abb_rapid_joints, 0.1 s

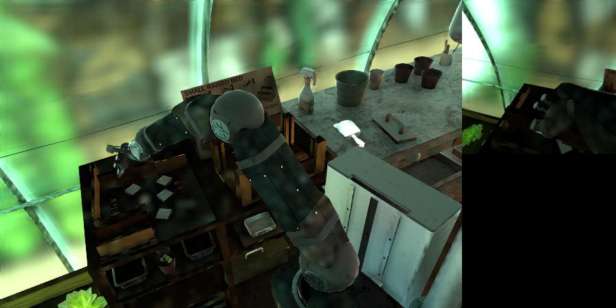R joints 74 30 95 7 48, 285 -645 239, 53 -19 -83, -35 -94 0, 7, tips 15 37 124, 24 58 126, 7 61 125. Torso joints 679. Base. Camera 402 252 908, -40 -68 -62, -82 57 -10
MoveAbsJ [73.7,30.2,94.7,6.8,48.5], vmax, fine, tool0;
g_MoveTo 6.9;
Set_thumb [15.0,37.4,124.0];
Set_index [24.5,57.9,125.8];
Set_middle [7.0,60.6,125.2];
Set_torso [678.6];
Set_base [0.0,0.0,0.0];

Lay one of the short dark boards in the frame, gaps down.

g_MoveTo 0.0;
Set_thumb [18.5,54.4,117.9];
Set_index [22.3,47.0,121.9];
Set_middle [6.3,53.5,122.2];
Set_base [1.1,0.0,-0.1];
